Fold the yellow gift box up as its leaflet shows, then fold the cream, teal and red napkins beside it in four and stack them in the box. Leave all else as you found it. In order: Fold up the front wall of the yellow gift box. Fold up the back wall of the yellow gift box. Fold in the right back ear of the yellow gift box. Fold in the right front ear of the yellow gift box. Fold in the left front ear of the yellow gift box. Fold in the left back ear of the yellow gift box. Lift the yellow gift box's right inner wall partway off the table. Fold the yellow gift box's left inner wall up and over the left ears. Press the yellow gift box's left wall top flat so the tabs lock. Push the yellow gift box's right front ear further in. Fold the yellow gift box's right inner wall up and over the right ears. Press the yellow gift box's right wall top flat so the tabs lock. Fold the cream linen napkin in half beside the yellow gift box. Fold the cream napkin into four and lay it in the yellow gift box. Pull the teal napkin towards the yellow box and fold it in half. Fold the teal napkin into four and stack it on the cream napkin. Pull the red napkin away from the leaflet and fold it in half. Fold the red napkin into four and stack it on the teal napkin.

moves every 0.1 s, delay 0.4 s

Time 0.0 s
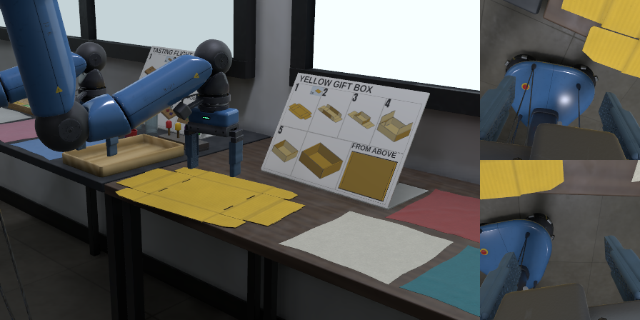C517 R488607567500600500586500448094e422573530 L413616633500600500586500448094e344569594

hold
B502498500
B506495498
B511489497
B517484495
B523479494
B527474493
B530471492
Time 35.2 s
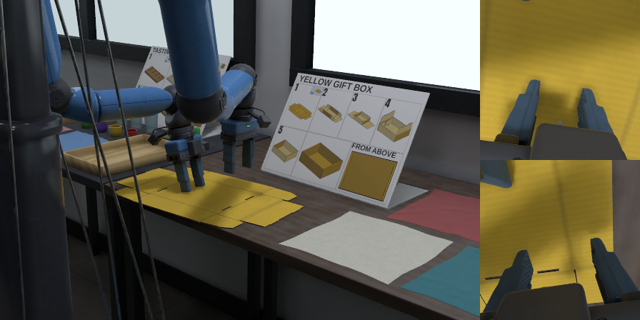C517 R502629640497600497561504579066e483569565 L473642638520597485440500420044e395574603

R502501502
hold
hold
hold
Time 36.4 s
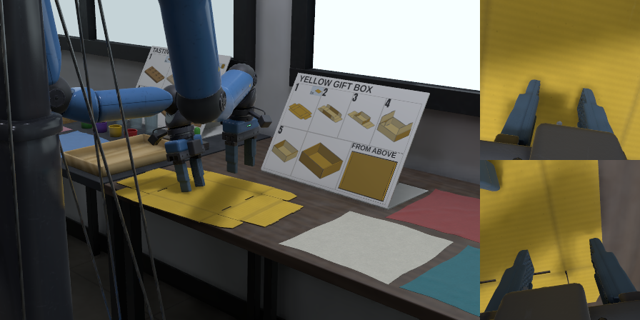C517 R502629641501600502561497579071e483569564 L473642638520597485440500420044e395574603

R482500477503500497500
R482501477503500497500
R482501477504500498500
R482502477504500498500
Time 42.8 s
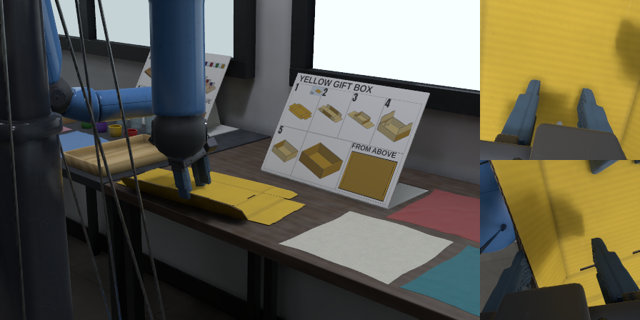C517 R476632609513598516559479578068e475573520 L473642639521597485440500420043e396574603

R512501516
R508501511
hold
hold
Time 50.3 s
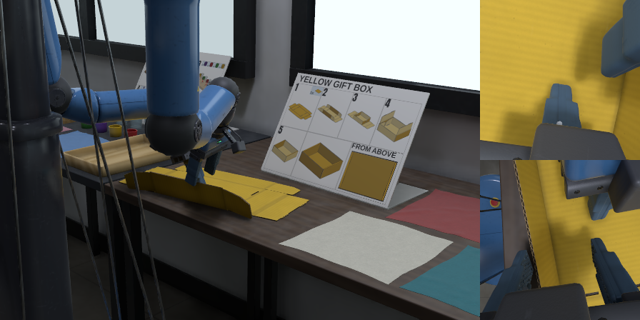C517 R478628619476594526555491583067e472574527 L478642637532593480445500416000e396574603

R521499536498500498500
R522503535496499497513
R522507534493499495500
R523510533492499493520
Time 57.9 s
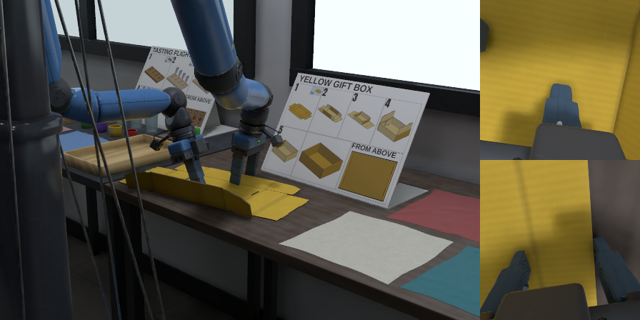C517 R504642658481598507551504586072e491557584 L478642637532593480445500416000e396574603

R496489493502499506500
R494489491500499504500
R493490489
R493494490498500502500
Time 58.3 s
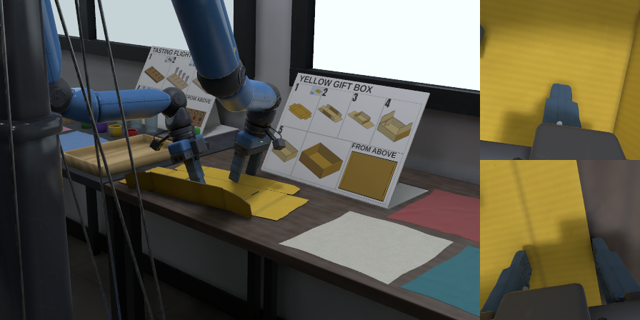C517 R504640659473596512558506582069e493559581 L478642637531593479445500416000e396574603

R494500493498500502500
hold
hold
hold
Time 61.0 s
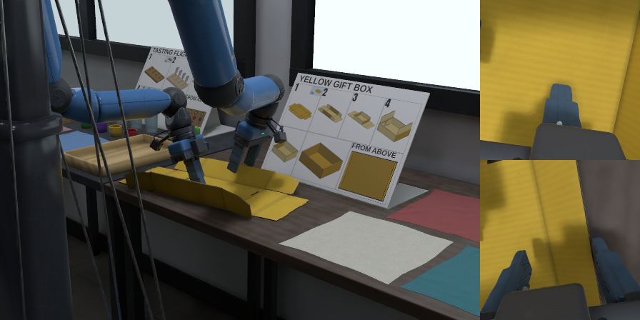C517 R503633656469594516557505582069e491563575 L478642637531593479445500416000e396574603

R490496486
R491497487
R497495496
R505493508498500502497
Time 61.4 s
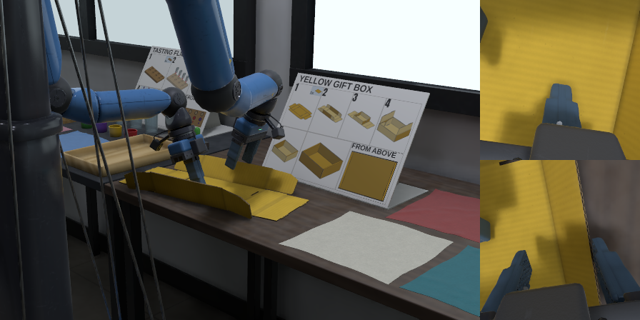C517 R501630654469594515557505582069e490564572 L478642637531593479445500416000e396574603

R513500521499500501496
R517510526
R512509518500500500497
R505504507
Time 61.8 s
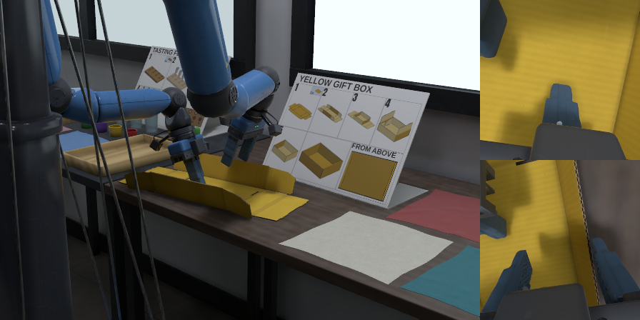C517 R499627651468594514556507582068e488566568 L478642637532593480445500416000e396574603

hold
hold
hold
hold
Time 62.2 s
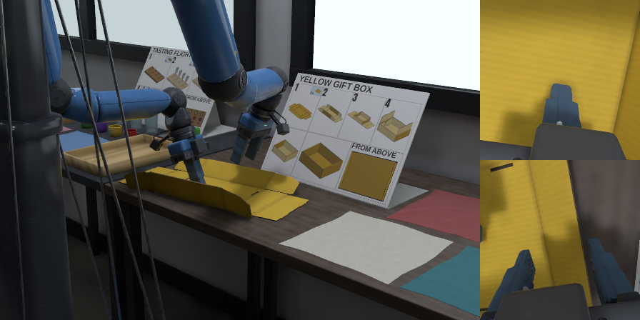C517 R504629659467594513556508582061e493560579 L478642637532593479445500416000e395574603

hold
hold
R502510501500499500500
R502519502500498500500
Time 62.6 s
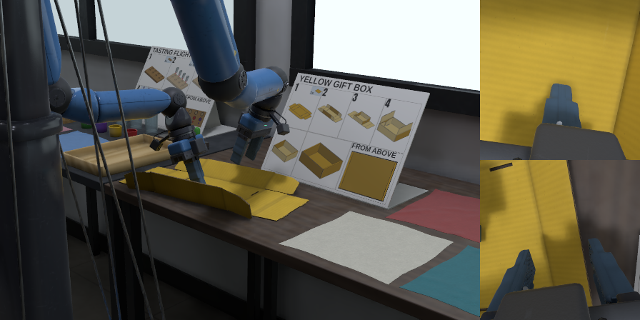C517 R504629659468594514556507582061e493560579 L478642637532593480445500416000e396574603

R501522501
R499518499
R497507496
R496496493
R496490492
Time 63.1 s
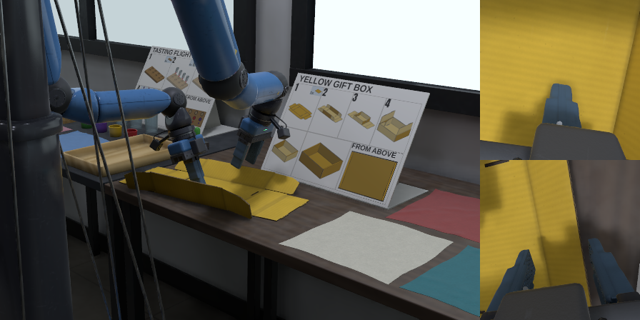C517 R504632659468594513555507583061e494559580 L478642637532593480445500416000e396574603

R495490491
R494491490
R493493489
R493495488
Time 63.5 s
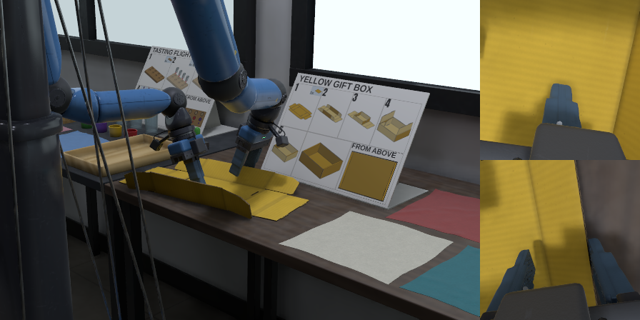C517 R503636657468594514555507583061e493561578 L478642637532593479445500416000e396574603

R492496487
R491498486
R492499487
R495501492
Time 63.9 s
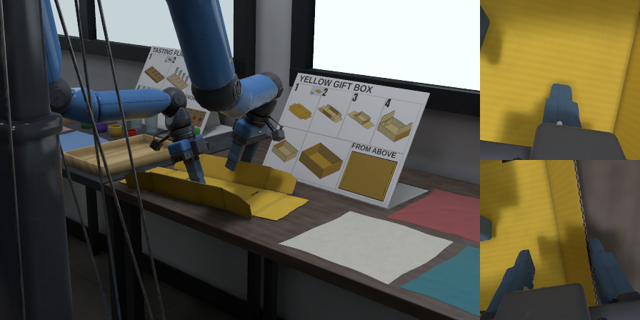C517 R500631653468594514555506583062e490565572 L478642637532593479445500416000e396574603

hold
R500502499
hold
R500502499
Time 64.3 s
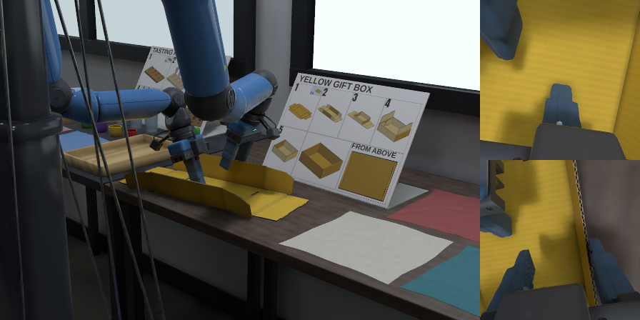C517 R497629647468594514555506583062e487568565 L478642637532593479445500416000e396574603

R497503495
R494504490
R493505488
R493507488
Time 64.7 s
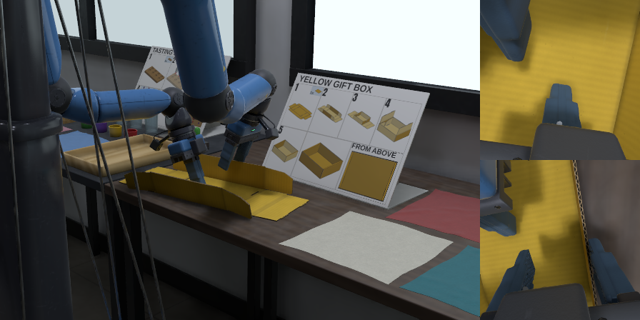C517 R496629647468594514555506583062e486568565 L478642637532593479445500416000e396574603

R494508490
R495508491
R497506495
hold
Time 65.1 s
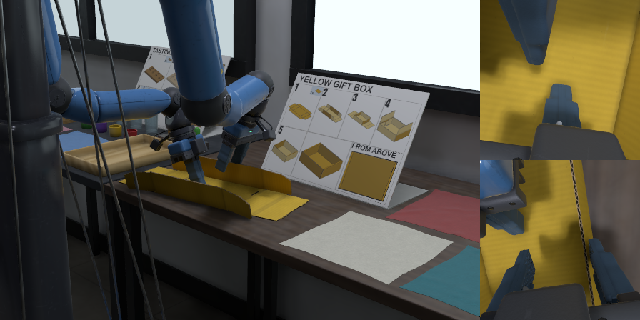C517 R494629643468594514555506583062e485570561 L478642637532593479445500416000e396574603

hold
R499506497
R497509495
R497510494
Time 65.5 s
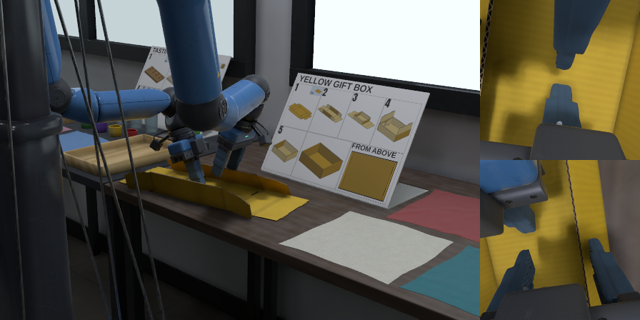C517 R492631640468594514555506583062e483571557 L478642637532593480445500416000e396574603

R497510495
R497510495
hold
R498508497498500501497
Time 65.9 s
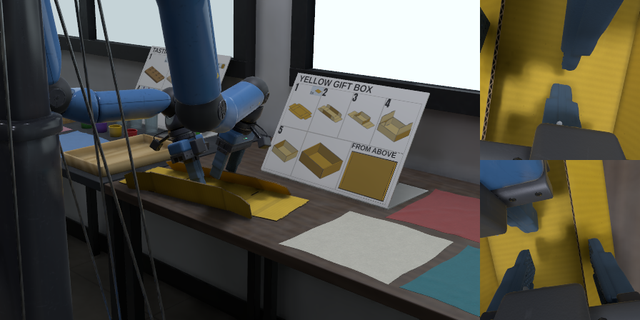C517 R491632639468594514555506583061e483571556 L478642637532593480445500416000e396574603

hold
R499507498497500502500
hold
hold
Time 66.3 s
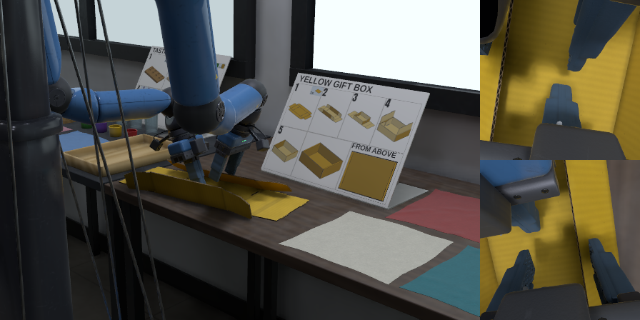C517 R491633638469594515555505583062e482572555 L478642637532593480445500416000e396574603

R501501501
R503496505
R505493508
R507493511
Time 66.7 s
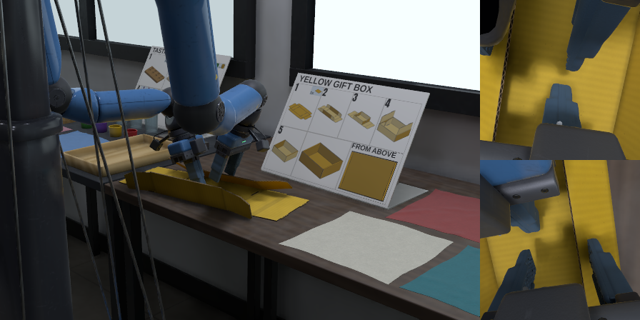C517 R491634638469594515555505583060e482572555 L478642637532593480445500416000e396574603

R509494514
R510496515
R510498515
R510500515
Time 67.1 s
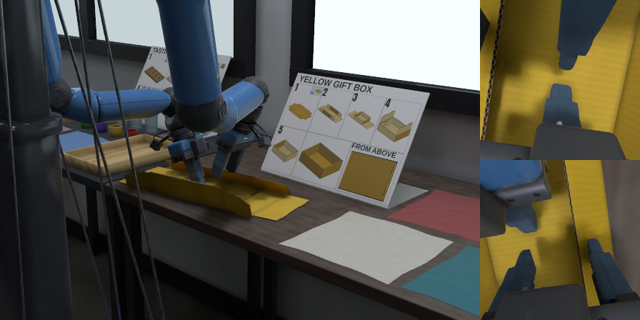C517 R492632640468594514555506583059e483571557 L478642637532593480445500416000e395574603

R510502515
R510503514
R509499514
R508494513
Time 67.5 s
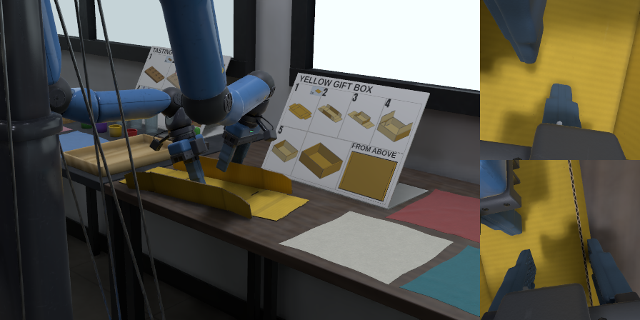C517 R496629646468594513555507583059e486568564 L478642637532593480445500416000e396574603

R505495508
hold
R501501501
hold
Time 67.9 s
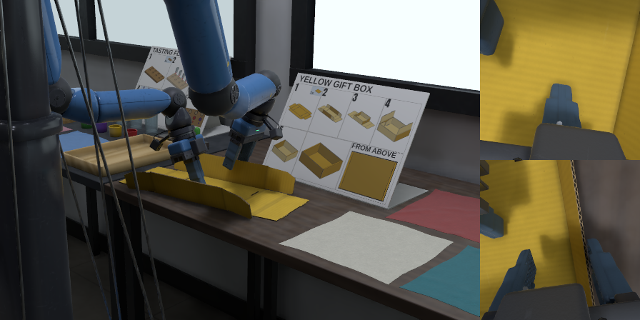C517 R499629651467594513555507583059e489565570 L478642637532593480445500416000e396574603

R503502500
R514504494500500499500
R526505487500500498500
R531506484500500497500
R531506484500500497500
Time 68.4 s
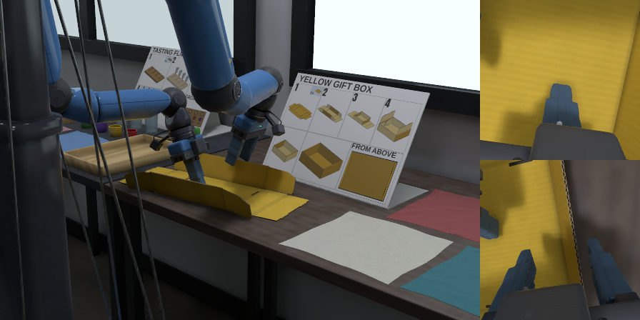C517 R501628653468594513555507583059e490564572 L478642637532593480445500416000e396574603

R530507484500500497500
R530508484500500497500
R530508484500500497500
R530509483500500497500
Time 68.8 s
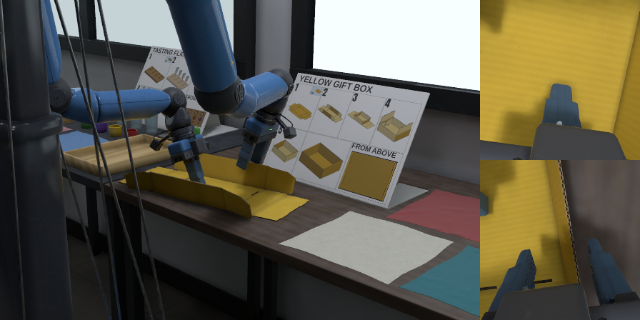C517 R508629649470594514555506583059e492565569 L478642637532593480445500416000e396574603

R527511481500500497500
R521512479500500497500
R504509474
R488505471
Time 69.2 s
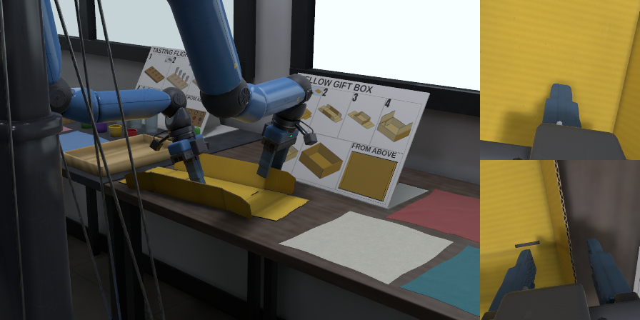C517 R521632641474596514555503583059e495566566 L478642637532593480445500416000e396574603

R481502476
R479503483
R478504490
R477503496
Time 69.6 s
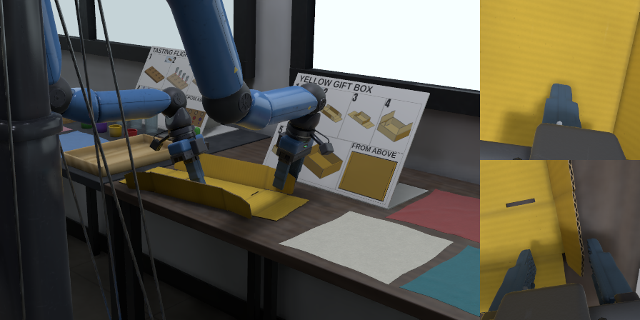C517 R531636632478596515555500583059e494568559 L478642637532593480445500416000e395574603

R476501501
R476501505
R476501507
R477501509
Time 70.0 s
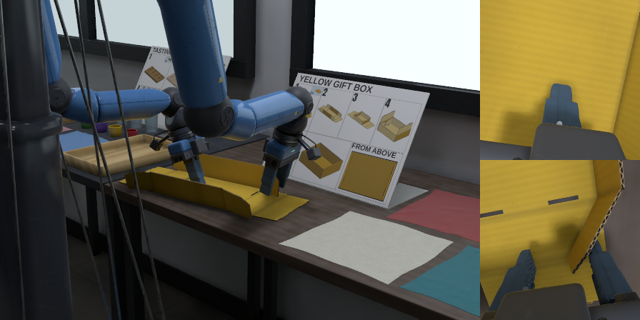C517 R521636621479597515555499583059e486572549 L478642637532593480445500416000e396574603

R483501513
R489501518
R494500519
R497500517
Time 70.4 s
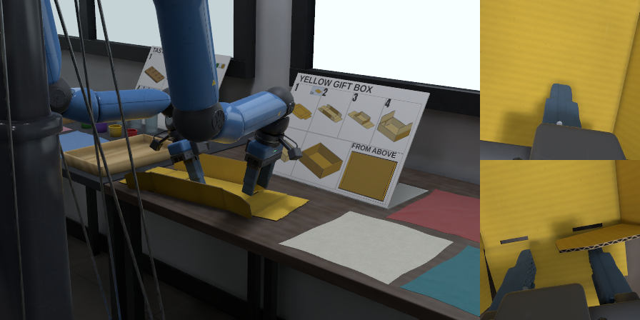C517 R510637622479597514555500583059e482573546 L478642637532593480445500416000e396574603

R500501516
R502501515
R502500509
hold
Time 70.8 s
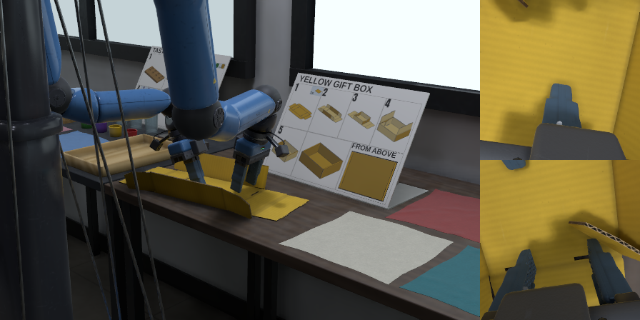C517 R504637629479597514555500583059e482573549 L478642637532593480445500416000e396574603

hold
hold
hold
hold
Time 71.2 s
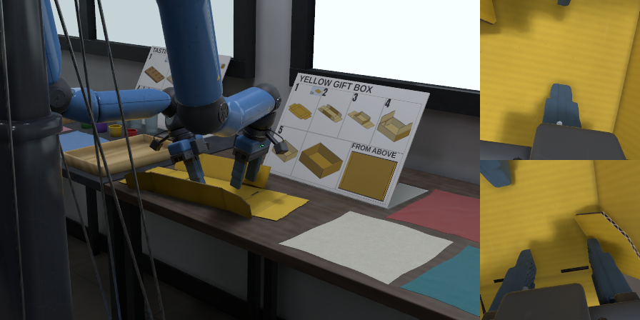C517 R504637634478597514555500583059e484572554 L478642637532593480445500416000e396574603

R502502502
hold
hold
hold
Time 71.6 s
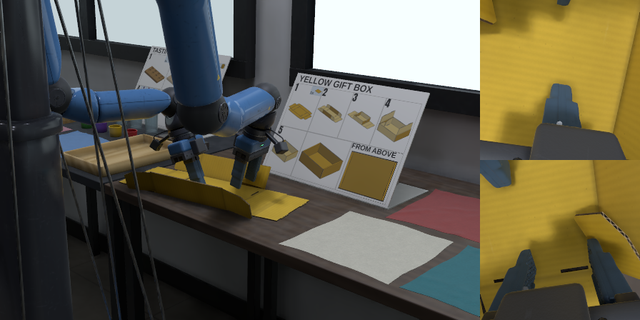C517 R504636634478597514555500583059e484572554 L478642637532593480445500416000e396574603

R501501489
R502501478
R507501475
R513501477
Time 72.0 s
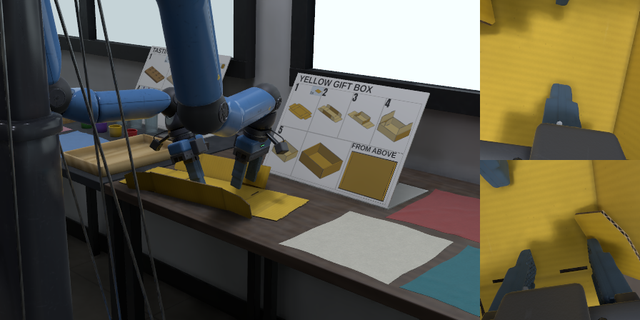C517 R504637634478597514555500583059e484572554 L478642637532593480445500416000e396574603

R522502484
R528501491
R527494489
R521490484
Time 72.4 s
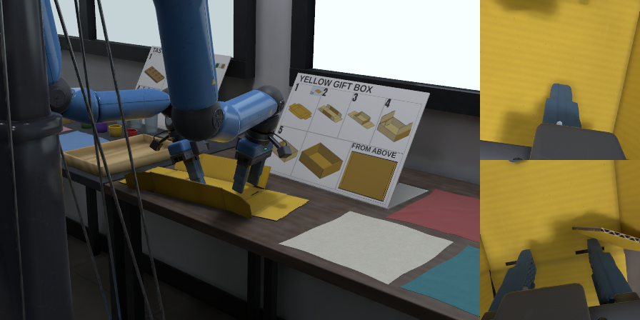C517 R506637625478596515555500583059e482573548 L478642637532593480445500416000e396574603

R512493488
hold
hold
hold
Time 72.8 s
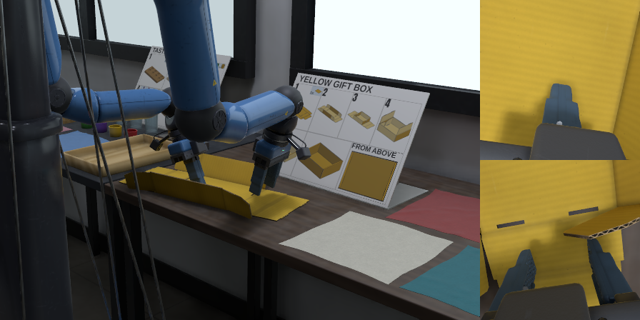C517 R517635619478596515555500583059e483573546 L478642637532593479445500416000e395574603

hold
R497494492500500500493
R492488483
R489488480500500500492
